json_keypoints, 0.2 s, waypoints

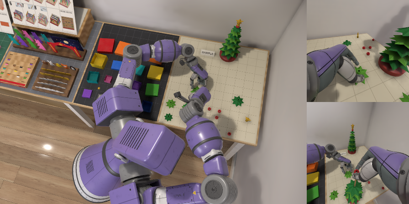R 400 177 303, -16 42 -89, 94 35 0, 5, tips 15 32 125, 15 60 126, 6 44 68, -10 42 61. L 478 308 43, -32 -48 -82, -83 56 0, 22, tips 15 -21 125, 15 -72 126, 7 -44 74, -10 -40 66. Base. Camera 191 -259 1437, 2 37 -93, 96 -25 -8
{"right": {"points": [419.2, 126.4, 410.0, 388.6, 172.9, 303.0, 411.7, 181.6, 303.0], "thumb": [15.5, 32.3, 124.8], "index": [15.5, 60.1, 126.0], "middle": [6.0, 43.7, 68.4], "ring": [-10.0, 41.5, 60.7]}, "left": {"points": [516.4, 364.8, 141.6, 460.6, 319.6, 43.2, 495.5, 295.9, 43.3], "thumb": [14.9, -20.9, 124.5], "index": [14.8, -72.5, 125.8], "middle": [6.6, -43.6, 74.4], "ring": [-9.9, -40.0, 65.6]}, "base": [0.0, 0.0, 0.000]}

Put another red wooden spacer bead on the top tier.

{"right": {"points": [419.2, 126.4, 388.0, 390.6, 173.6, 281.0, 409.8, 180.8, 281.0], "thumb": [15.7, 40.2, 123.2], "index": [16.4, 53.2, 124.1], "middle": [5.9, 43.5, 68.1], "ring": [-9.9, 41.6, 60.6]}, "left": {"points": [516.5, 364.8, 141.5, 460.9, 319.4, 43.1, 495.4, 295.9, 43.3], "thumb": [15.0, -21.0, 124.5], "index": [14.8, -71.5, 125.7], "middle": [6.6, -43.7, 74.6], "ring": [-9.9, -40.8, 65.9]}, "base": [-0.1, 0.0, 0.000]}
